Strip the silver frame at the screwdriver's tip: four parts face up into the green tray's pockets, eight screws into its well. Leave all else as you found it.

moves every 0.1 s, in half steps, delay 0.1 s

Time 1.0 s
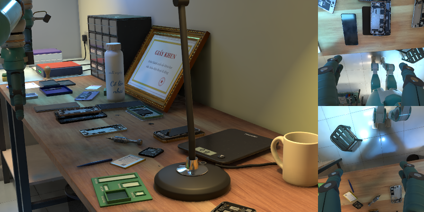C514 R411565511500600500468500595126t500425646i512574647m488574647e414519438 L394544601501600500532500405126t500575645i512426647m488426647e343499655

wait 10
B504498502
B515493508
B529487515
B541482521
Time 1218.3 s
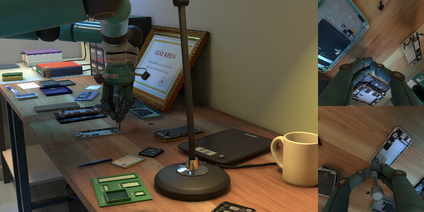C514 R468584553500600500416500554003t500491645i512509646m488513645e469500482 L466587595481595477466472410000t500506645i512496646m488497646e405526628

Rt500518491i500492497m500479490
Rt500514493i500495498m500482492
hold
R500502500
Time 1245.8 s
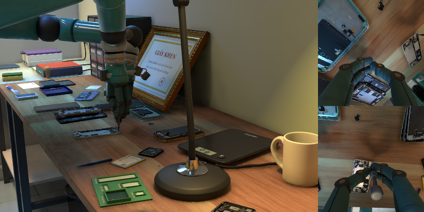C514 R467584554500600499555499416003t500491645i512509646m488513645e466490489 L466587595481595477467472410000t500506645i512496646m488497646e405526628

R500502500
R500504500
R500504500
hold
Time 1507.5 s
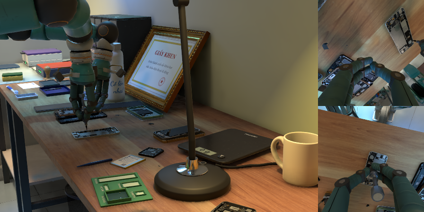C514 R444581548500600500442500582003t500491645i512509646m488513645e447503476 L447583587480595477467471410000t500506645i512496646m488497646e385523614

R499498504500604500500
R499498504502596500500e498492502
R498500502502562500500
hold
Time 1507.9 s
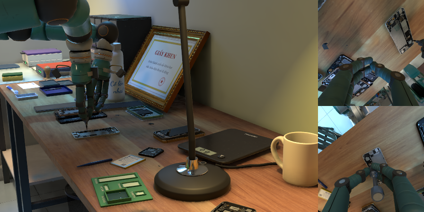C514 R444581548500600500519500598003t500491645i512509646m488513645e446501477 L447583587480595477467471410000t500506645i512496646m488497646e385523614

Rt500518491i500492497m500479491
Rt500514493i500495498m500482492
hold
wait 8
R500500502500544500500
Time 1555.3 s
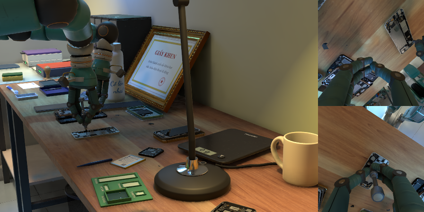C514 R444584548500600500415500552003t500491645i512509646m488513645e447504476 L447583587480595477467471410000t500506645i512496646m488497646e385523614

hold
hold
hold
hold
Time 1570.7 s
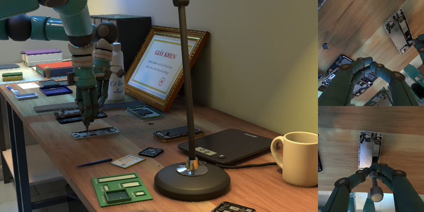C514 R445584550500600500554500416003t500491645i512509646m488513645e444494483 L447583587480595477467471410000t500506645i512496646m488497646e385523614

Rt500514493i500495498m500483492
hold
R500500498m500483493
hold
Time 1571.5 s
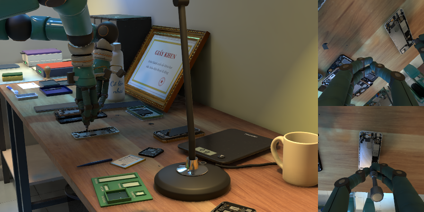C514 R445584550500600500554500416004t500490645i512509646m488513646e444493483 L447583587480595477467471410000t500506645i512496646m488497646e385523614

R500504500
hold
Rt500516493m500482492
Rt500518491i500492497m500480491
Rt500520490i500490496m500479490
Rt500521488m500478489
Rt500521489
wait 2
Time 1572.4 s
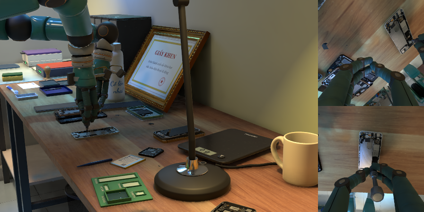C514 R445585550500600500554500416003t500491645i512509646m488513645e444494483 L447583587480595477467471410000t500506645i512496646m488497646e385523614

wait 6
R500498498
R500494498
Rt500518491i500492497m500480491
Rt500514494i500495498m500483493
hold
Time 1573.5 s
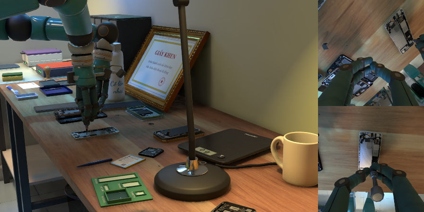C514 R445584550500600500554500416004t500490645i512509646m488513645e444493482 L447583587480595477467471410000t500506645i512496646m488497646e385523614

Rt500514493
R502500500t500515493
R502502500
R500504500
R500504500
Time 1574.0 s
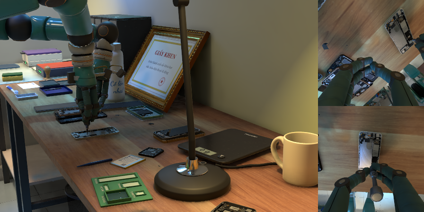C514 R445584550500600500554500416004t500490645i512509646m488513646e444493482 L447583587480595477467471410000t500506645i512496646m488497646e385523614

R500504500
R500506498
Rt500517492i500493497m500481492
Rt500519490i500491496m500479491
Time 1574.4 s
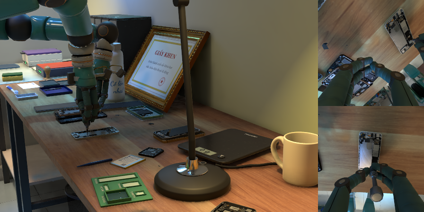C514 R445584550500600500554500416004t500490645i512509646m488513646e444494482 L447583587480595477467471410000t500506645i512496646m488497646e385523614

Rt500521488i500489495m500478489
hold
hold
Rt500520489
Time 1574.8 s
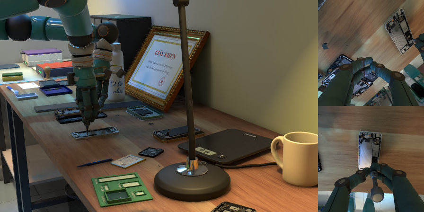C514 R445584550500600500554500416003t500491645i512509646m488513645e444494482 L447583587480595477467471410000t500506645i512496646m488497646e385523614

hold
hold
hold
hold
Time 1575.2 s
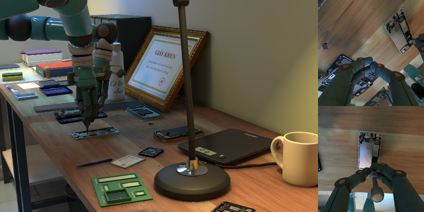C514 R445584550500600500554500416003t500491645i512509646m488513645e444494482 L447583587480595477467471410000t500506645i512496646m488497646e385523614

hold
hold
hold
hold
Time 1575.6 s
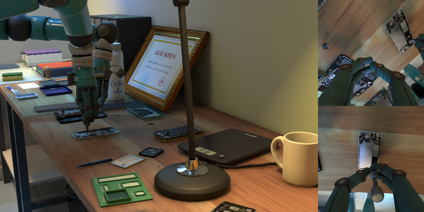C514 R445584550500600500554500416003t500491645i512509646m488513645e444494482 L447583587480595477467471410000t500506645i512496646m488497646e385523614

R500500500
R500496500
R500496500
Rt500515493i500494498m500482492
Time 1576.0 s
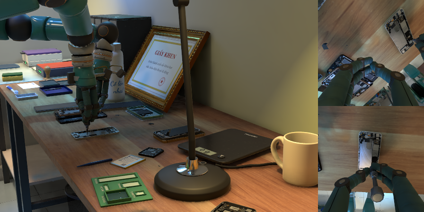C514 R445584550500600500554500416003t500491645i512509646m488513645e444493482 L447583587480595477467471410000t500506645i512496646m488497646e385523614

R498498498t500514493i500495498
hold
R500500498m500483493
R500504498
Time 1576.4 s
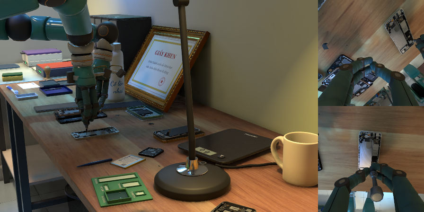C514 R445584549500600500554500416004t500490645i512509646m488513646e444493482 L447583587480595477467471410000t500506645i512496646m488497646e385523614

hold
R500504500
R500504502
R500506500
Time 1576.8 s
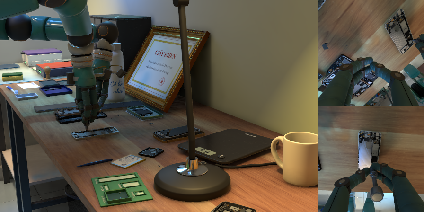C514 R445584549500600500554500416004t500490645i512509646m488513646e444494482 L447583587480595477467471410000t500506645i512496646m488497646e385523614

Rt500517492i500493497m500481492
Rt500519490i500491496m500479490
Rt500521488i500490495m500478489
Rt500521489
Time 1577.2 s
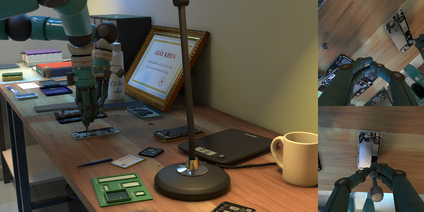C514 R445584549500600500554500416003t500491645i512509646m488513645e444494482 L447583587480595477467471410000t500506645i512496646m488497646e385523614

Ri500490496
hold
hold
hold
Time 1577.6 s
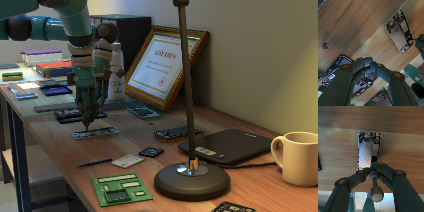C514 R445584549500600500554500416003t500491645i512509646m488513645e444494482 L447583587480595477467471410000t500506645i512496646m488497646e385523614

hold
hold
hold
hold
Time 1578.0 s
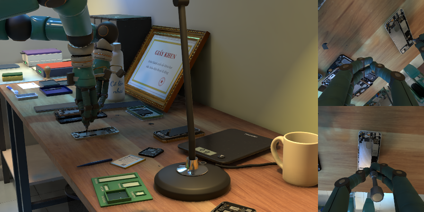C514 R445584549500600500554500416003t500491645i512509646m488513645e444494482 L447583587480595477467471410000t500506645i512496646m488497646e385523614

hold
hold
R500500500
R500498500
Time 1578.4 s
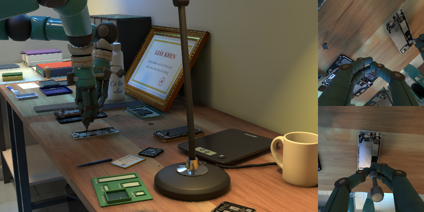C514 R445584549500600500554500416003t500491645i512509646m488513645e444494482 L447583587480595477467471410000t500506645i512496646m488497646e385523614

hold
Rt500515493i500494498m500482492
Rt500514493i500495498
R500502500m500483493
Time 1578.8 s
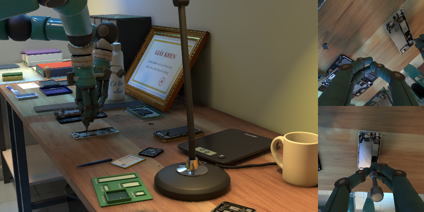C514 R445584549500600500554500416004t500490645i512509646m488513645e444494482 L447583587480595477467471410000t500506645i512496646m488497646e385523614

R500504500
R500504500
Rt500516492i500494497m500482492
R500504500t500518491i500492497m500480491
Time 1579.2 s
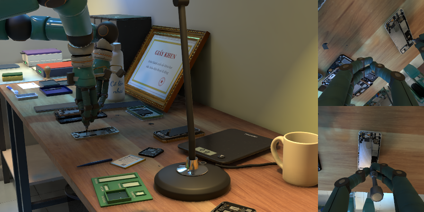C514 R445584549500600500554500416004t500490645i512509646m488513645e444494482 L447583587480595477467471410000t500506645i512496646m488497646e385523614

Rt500520489i500491496m500479490
Rt500521489i500490496m500478490
hold
hold
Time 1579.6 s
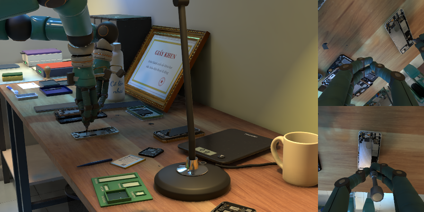C514 R445584549500600500554500416003t500491645i512509646m488513645e444494482 L447583587480595477467471410000t500506645i512496646m488497646e385523614

hold
hold
hold
hold
hold
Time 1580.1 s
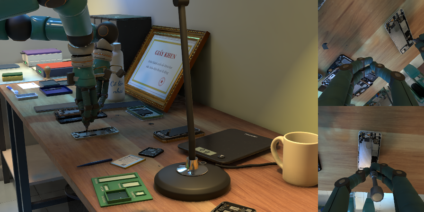C514 R445584549500600500554500416003t500491645i512509646m488513645e444494482 L447583587480595477467471410000t500506645i512496646m488497646e385523614

hold
hold
hold
R500502500
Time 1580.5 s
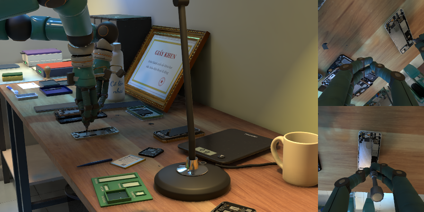C514 R445584549500600500554500416003t500491645i512509646m488513645e444494482 L447583587480595477467471410000t500506645i512496646m488497646e385523614

R500498500
hold
Rt500518491i500492497m500480491
R500502500t500514493i500495498m500483492
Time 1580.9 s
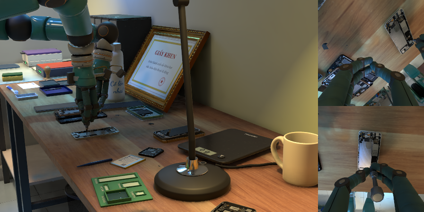C514 R445584550500600500554500416003t500491645i512509646m488513646e444494482 L447583587480595477467471410000t500506645i512496646m488497646e385523614

hold
R500504500
hold
R500504500t500516492m500482492
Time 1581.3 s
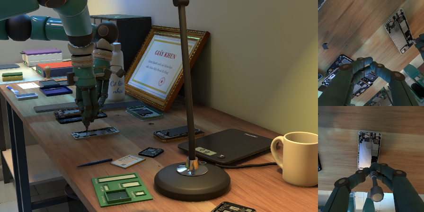C514 R445584550500600500554500416004t500490645i512509646m488513645e444494482 L447583587480595477467471410000t500506645i512496646m488497646e385523614

Rt500518491i500492497m500480491
Rt500520489i500491496m500479490
Rt500521489i500490496m500478490
hold
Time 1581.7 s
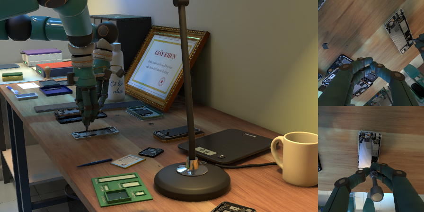C514 R445584550500600500554500416003t500491645i512509646m488513645e444494482 L447583587480595477467471410000t500506645i512496646m488497646e385523614

hold
hold
hold
hold
hold
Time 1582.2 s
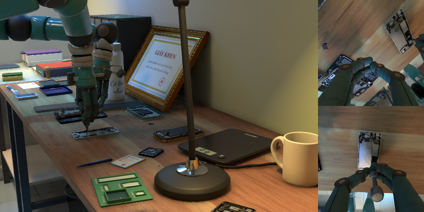C514 R445584550500600500554500416003t500491645i512509646m488513645e444494482 L447583587480595477467471410000t500506645i512496646m488497646e385523614

hold
hold
hold
R498502500
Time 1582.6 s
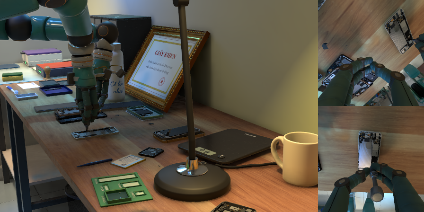C514 R445584550500600500554500416003t500491645i512509646m488513645e444494482 L447583587480595477467471410000t500506645i512496646m488497646e385523614

R498498500
hold
Rt500518491i500492497m500480491
Rt500514493i500495498m500483492
R502502500
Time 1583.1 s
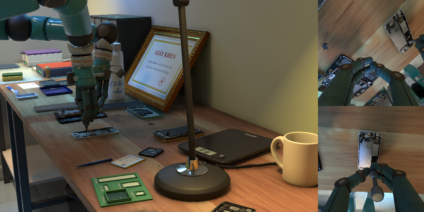C514 R444584550500600500554500416003t500490645i512509646m488513645e444494482 L447583587480595477467471410000t500506645i512496646m488497646e385523614

R502504500
R500504500
Rt500516492i500494497m500482492
R500504500t500518491i500492496m500480491
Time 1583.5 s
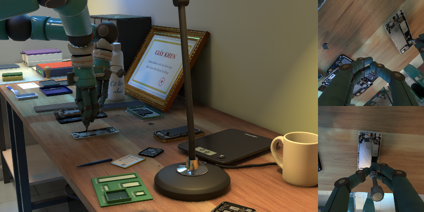C514 R445584550500600500554500416004t500490645i512509646m488513645e444494482 L447583587480595477467471410000t500506645i512496646m488497646e385523614

Rt500520490i500490496m500479491
R500504500t500521489i500490496m500478490
hold
hold
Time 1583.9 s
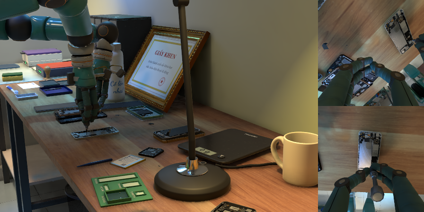C514 R445584550500600500554500416003t500491645i512509646m488513645e444494482 L447583587480595477467471410000t500506645i512496646m488497646e385523614

hold
hold
hold
hold
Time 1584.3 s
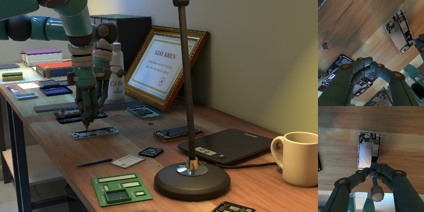C514 R445584550500600500554500416003t500491645i512509646m488513645e444494482 L447583587480595477467471410000t500506645i512496646m488497646e385523614

hold
hold
hold
R500504500500496500500
R498504500500470500500e500502502
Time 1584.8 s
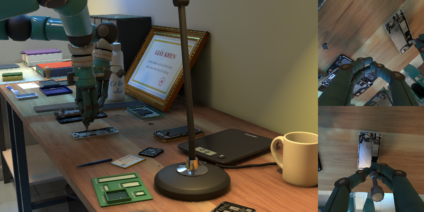C514 R445584550500600500555500416003t500491645i512509646m488513645e444494482 L447583587480595477467471410000t500506645i512496646m488497646e385523614

R498504500500442500500
R496504501500418500500
R496504499498404500500e502506500
R496504499498396500500
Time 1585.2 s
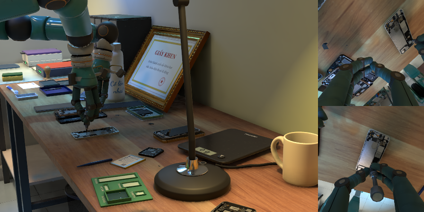C514 R444584550500600500586500449003t500491645i512509646m488513645e444495482 L447583587480595477467471410000t500506645i512496646m488497646e385523614

R496504499500396500500
R497504496500396500500e503510495
R497504496500396500500
R497504496500396500500
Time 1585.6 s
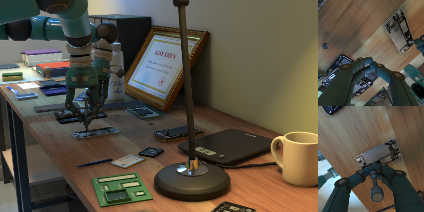C514 R443584550500600500598500522003t500491645i512509646m488513645e445497481 L447583587480595477467471410000t500506645i512496646m488497646e385523614

R499504496500402500500
R499504496498438500500e502506498
R500504498498476500500
hold
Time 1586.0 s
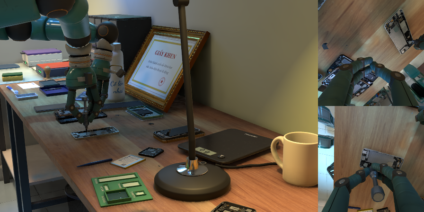C514 R443584549500600500572500570003t500491645i512509646m488513645e445498480 L447583587480595477467471410000t500506645i512496646m488497646e385524614

hold
hold
hold
hold
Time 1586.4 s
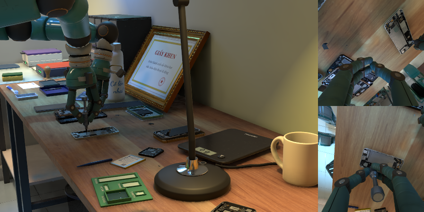C514 R443584549500600500571500570003t500491645i512509646m488513645e445498480 L447583587480595477467471410000t500506645i512496646m488497646e385523614

hold
hold
hold
hold
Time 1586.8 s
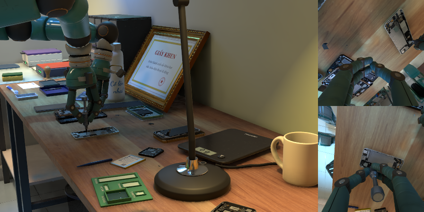C514 R443584549500600500571500570003t500491645i512509646m488513645e445498480 L447583587480595477467471410000t500506645i512496646m488497646e385523614

hold
hold
R500502500
R500500500
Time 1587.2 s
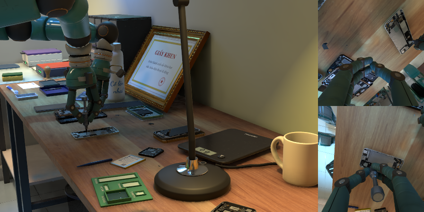C514 R443584549500600500571500570003t500491645i512509646m488513645e445498480 L447583587480595477467471410000t500506645i512496646m488497646e385523614

R500500498
Rt500518491i500492497m500480491
Rt500514493i500495498m500483492
R500504500
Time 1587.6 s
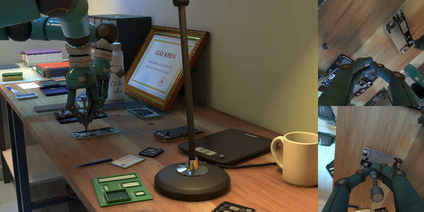C514 R443584549500600500571501570003t500491645i512509646m488513645e445498480 L447583587480595477467471410000t500506645i512496646m488497646e385523614

Rm500483493
R500506500t500516492m500482492
Rt500518491i500492497m500480491
Rt500520490i500490496m500479490
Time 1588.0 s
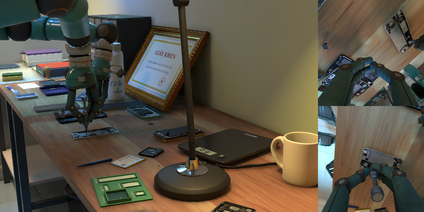C514 R443584549500600500571500570003t500490645i512509646m488513645e445498480 L447583587480595477467471410000t500506645i512496646m488497646e385523614

Rt500521489m500478490
hold
hold
hold
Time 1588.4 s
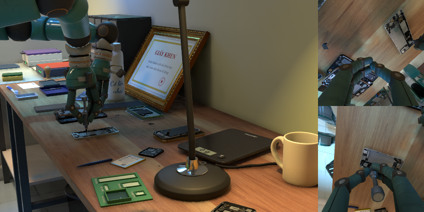C514 R443584549500600500571500570003t500491645i512509646m488513645e445499480 L447583587480595477467471410000t500506645i512496646m488497646e385523614

hold
hold
hold
hold
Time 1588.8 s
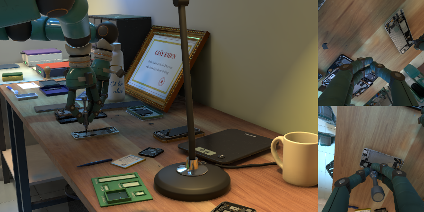C514 R443584549500600500571500570003t500491645i512509646m488513645e445499480 L447583587480595477467471410000t500506645i512496646m488497646e385523614

hold
hold
hold
R500502498
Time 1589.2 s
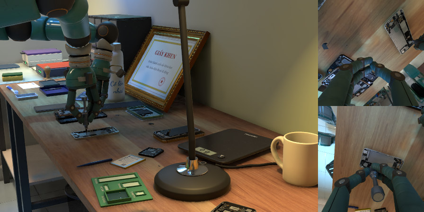C514 R443584549500600500571500570003t500491645i512509646m488513645e445499480 L447583587480595477467471410000t500506645i512496646m488497646e385523614

R500498498
R500498500
Rt500518491i500492497m500480491
R500500502t500514493i500495498m500483492
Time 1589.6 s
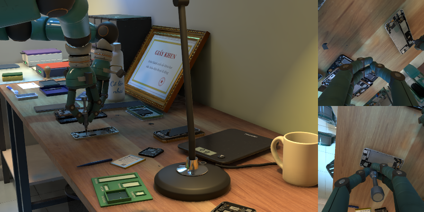C514 R443584549500600499571501570003t500491645i512509646m488513645e445498480 L447583587480595477467471410000t500506645i512496646m488497646e385523614

R502502502
R502504500m500483493
R500504500
Rt500515492i500494497m500482492
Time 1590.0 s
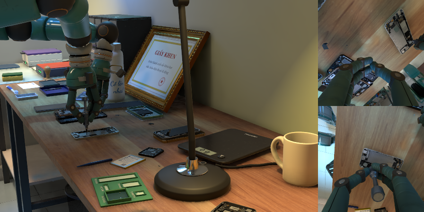C514 R443584549500600500571501570004t500490645i512509646m488513645e445499480 L447583587480595477467471410000t500506645i512496646m488497646e385523614

Rt500518491i500492496m500480491
Rt500520490i500490496m500479490
Rt500521489m500478490
Ri500490496
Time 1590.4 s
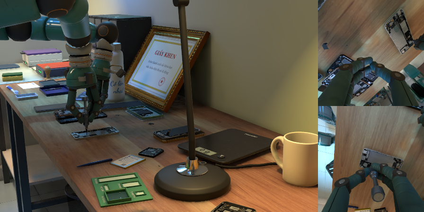C514 R443584549500600500571500570003t500491645i512509646m488513645e445499480 L447583587480595477467471410000t500506645i512496646m488497646e385523614

hold
hold
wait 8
R500504498500474500500
R500504498500448500500e500500500
